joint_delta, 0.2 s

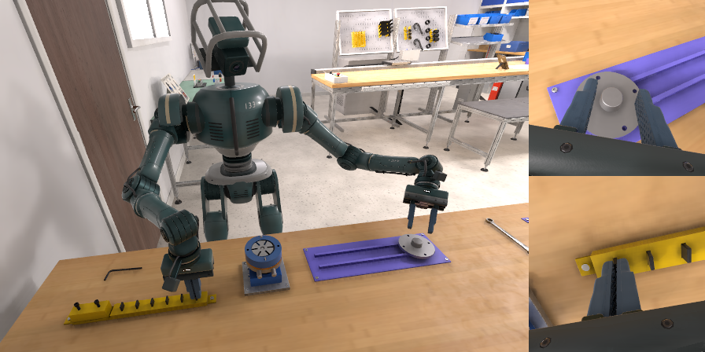R joints 61 15 -51 64 -130 102 35, 576 -138 35, 1 0 -100, 0 -100 0, 3. L joints 8 46 27 77 -94 79 -62, 489 512 76, 68 -47 -56, -58 -82 -1, 42. Torso joints 403. Base. Camera 1036 -2 604, -87 10 -48, 13 99 -4

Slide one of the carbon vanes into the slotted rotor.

R504500500502503505497497
